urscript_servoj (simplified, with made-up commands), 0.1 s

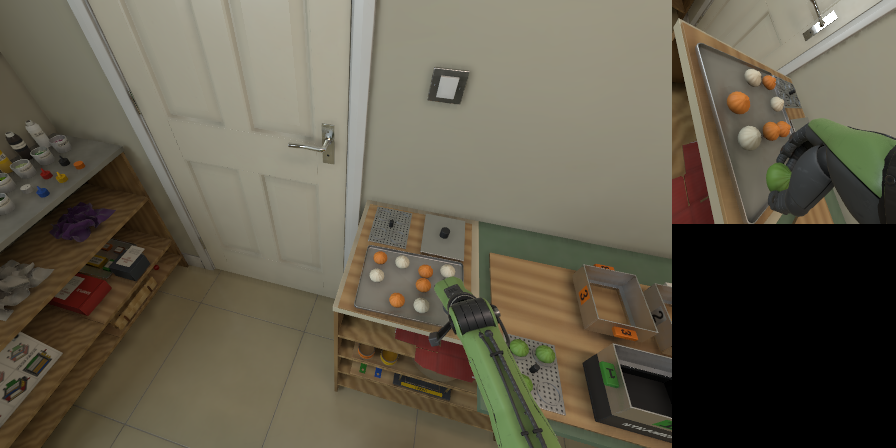R joints -2 19 91 -48 -8, 491 -343 75, 8 -41 -91, 99 13 2, 34, tips 15 22 124, 24 71 125, 6 71 125, -10 41 61. Torso joints 867. Base. Camera 129 -9 821, 67 -8 -74, -11 -99 0
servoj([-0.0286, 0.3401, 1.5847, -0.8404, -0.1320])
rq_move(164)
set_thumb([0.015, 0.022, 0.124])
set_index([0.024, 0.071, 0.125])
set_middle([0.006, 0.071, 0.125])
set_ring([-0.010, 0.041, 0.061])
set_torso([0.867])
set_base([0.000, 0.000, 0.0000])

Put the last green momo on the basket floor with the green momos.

servoj([-0.1438, 0.4455, 1.6838, -0.8451, 0.0072])
rq_move(204)
set_thumb([0.016, 0.026, 0.123])
set_index([0.024, 0.070, 0.125])
set_middle([0.006, 0.070, 0.125])
set_base([0.000, 0.000, 0.0001])
